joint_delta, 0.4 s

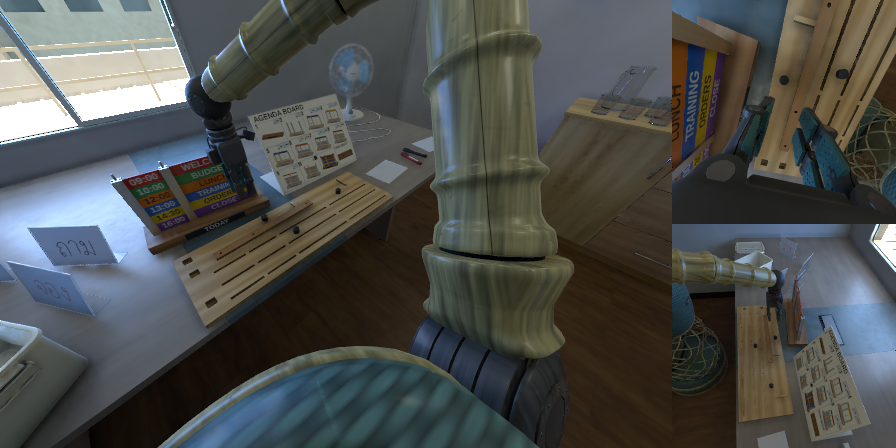R joints 146 22 30 105 -41 -60 126, 709 -151 175, 0 -2 -100, -100 -8 0, 36. Torso joints 442. Camera 117 -49 545, 58 -43 -69, -59 -81 0

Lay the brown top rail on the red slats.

R483513455575439588513500
